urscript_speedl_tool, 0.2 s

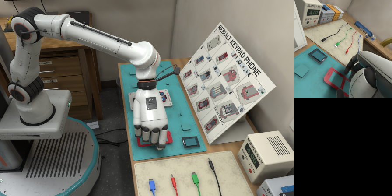R 45 689 514, -1 100 1, 18 1 -98, 32, tips 22 29 159, 23 104 160, 9 62 105, -14 57 94, -31 56 85. Base. Camera 704, 2 69 72, 100 -2 0

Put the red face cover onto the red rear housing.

speedl(in_tool([0.000, 0.000, 0.000, 0.00, 0.00, 0.00]), a=5)
rq_move(195)
set_thumb([0.000, 0.000, 0.000])
set_index([0.000, 0.000, 0.000])
set_middle([0.000, 0.000, 0.000])
set_ring([0.000, 0.000, 0.000])
set_little([0.000, 0.000, 0.000])
set_base([0.000, 0.000, 0.00])
